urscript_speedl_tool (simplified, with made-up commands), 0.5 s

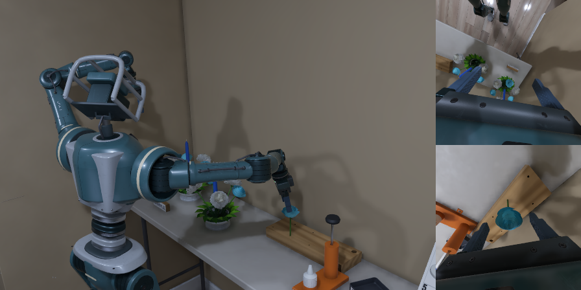R 236 842 1639, 21 98 0, -4 1 100, 86. L -388 462 1837, 0 100 0, -78 0 63, 110. Base. Camera 1037, -2 33 94, 100 5 0

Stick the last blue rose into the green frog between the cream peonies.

right: speedl(in_tool([-0.016, 0.001, 0.080, 0.00, -0.01, 0.00]), a=5)
right: rq_move(69)
left: speedl(in_tool([0.000, 0.000, 0.000, 0.00, 0.00, 0.00]), a=5)
left: rq_move(0)
set_base([0.000, 0.000, 0.000])
